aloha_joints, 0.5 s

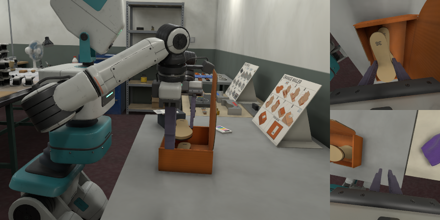R joints 116 72 -86 97 -68 113 -147, 395 -381 171, 0 17 -98, -2 -98 -17, 21. L joints 119 23 -104 96 -54 66 -26, 429 -26 115, -2 -37 -93, 100 -5 0, 53. Torso joints 209. Base. Camera 418 -1121 421, -5 97 -22, 100 6 2
[2.073, 0.400, -1.819, 1.676, -0.945, 1.144, -0.461, 0.41, 2.017, 1.262, -1.494, 1.686, -1.194, 1.964, -2.567, 0.17, 0.209, 0.000, 0.000, 0.000]

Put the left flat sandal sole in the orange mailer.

[1.952, 0.379, -1.913, 1.729, -1.071, 0.977, -0.447, 0.53, 2.018, 1.263, -1.494, 1.687, -1.193, 1.964, -2.568, 0.17, 0.209, 0.000, 0.000, 0.000]
